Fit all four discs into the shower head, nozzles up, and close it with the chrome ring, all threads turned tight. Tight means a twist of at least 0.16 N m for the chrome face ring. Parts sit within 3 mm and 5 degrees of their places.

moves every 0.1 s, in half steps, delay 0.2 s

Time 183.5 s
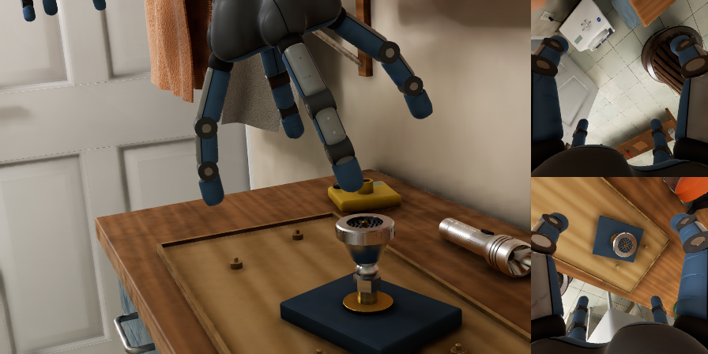C515 R509540420529595506520500402195t500390678i609500678m500610679r390500679e447434328 L399504577507600498546495411195t500610679i610500679m500390679r390500679e441436487

hold
hold
R498498500
hold
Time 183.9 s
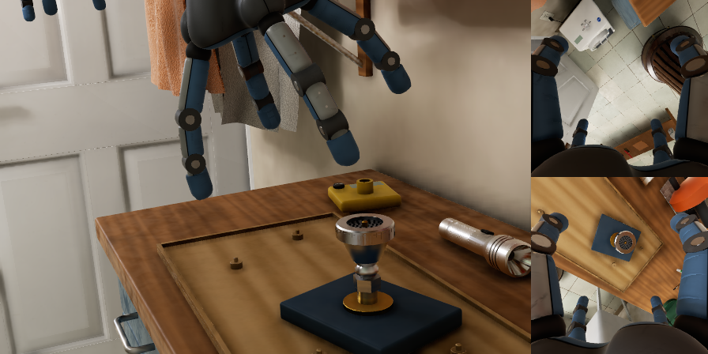C515 R507536420534594507528497404195t500390678i609500678m500610679r390500679e445435325 L398504577507600498546495411195t500610679i610500679m500390679r390500679e441436487

hold
hold
hold
hold
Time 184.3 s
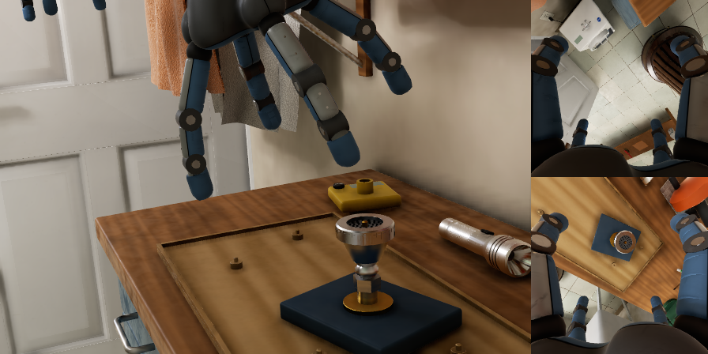C515 R507536420534594507527497404195t500390678i609500678m500610679r390500679e445435325 L398504577507600498546495411195t500610679i610500679m500390679r390500679e441436487

hold
hold
hold
hold
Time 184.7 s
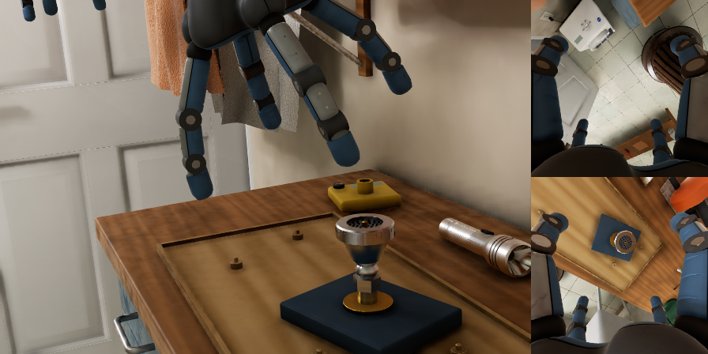C515 R507536420534594507527497404195t500390678i609500678m500610679r390500679e445435325 L399504577507600498546495411195t500610679i610500679m500390679r390500679e441436487

hold
hold
hold
hold
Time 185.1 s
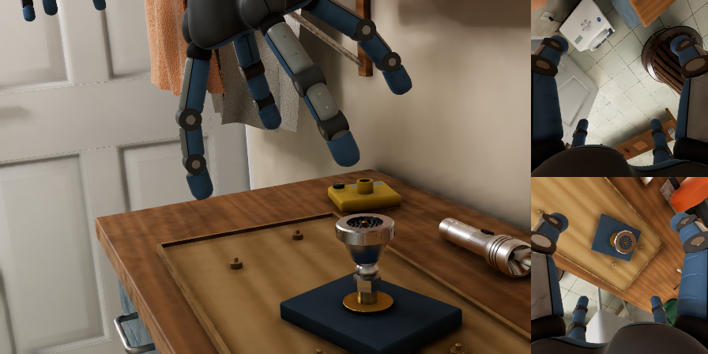C515 R507536420534594507527497404195t500390678i609500678m500610679r390500679e445435325 L398504577507600498546495411195t500610679i610500679m500390679r390500679e441436487

done
